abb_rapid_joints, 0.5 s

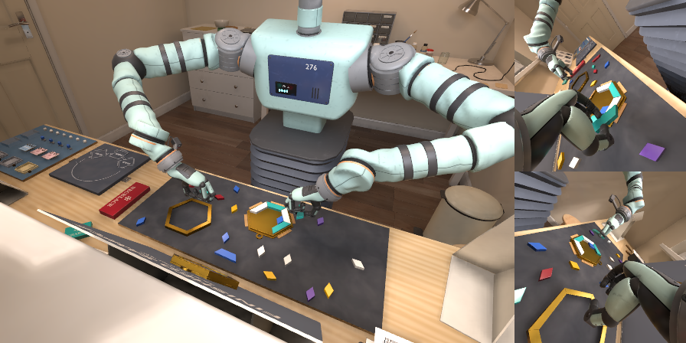R joints 76 68 -79 106 128 -46 -42, 473 -136 67, 0 10 -100, 3 99 10, 15, tips 15 20 91, 14 58 91, 5 37 62. L joints 72 70 -81 125 89 -39 -2, 397 112 48, 0 -3 -100, -16 99 -3, 6, tips 15 -25 90, 15 -50 91, 6 -37 53. Torso joints 170. Base. Camera 891 210 543, -74 -33 -59, -41 91 1
T_ROB_R: MoveAbsJ [75.8,68.1,-78.5,105.6,128.5,-45.7,-42.3], vmax, fine, tool0;
T_ROB_R: g_MoveTo 15.2;
T_ROB_R: Set_thumb [14.6,19.6,90.7];
T_ROB_R: Set_index [14.1,58.4,91.4];
T_ROB_R: Set_middle [5.3,36.5,62.0];
T_ROB_L: MoveAbsJ [72.4,69.8,-81.3,124.9,89.2,-38.5,-1.8], vmax, fine, tool0;
T_ROB_L: g_MoveTo 5.5;
T_ROB_L: Set_thumb [15.0,-25.4,90.1];
T_ROB_L: Set_index [15.1,-50.1,91.3];
T_ROB_L: Set_middle [5.6,-37.0,53.4];
Set_torso [170.2];
Set_base [0.0,0.0,0.0];

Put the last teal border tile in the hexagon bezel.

T_ROB_R: MoveAbsJ [75.0,75.2,-80.7,95.8,126.7,-38.2,-34.6], vmax, fine, tool0;
T_ROB_R: g_MoveTo 15.6;
T_ROB_R: Set_thumb [14.2,19.0,91.3];
T_ROB_R: Set_index [14.2,59.3,91.3];
T_ROB_R: Set_middle [5.3,36.5,62.1];
T_ROB_L: MoveAbsJ [73.7,51.9,-76.7,121.3,65.1,-54.1,44.2], vmax, fine, tool0;
T_ROB_L: g_MoveTo 0.0;
T_ROB_L: Set_thumb [15.4,-30.8,88.0];
T_ROB_L: Set_index [16.2,-44.2,88.3];
T_ROB_L: Set_middle [5.5,-37.0,53.3];
Set_base [0.1,-0.2,0.0];
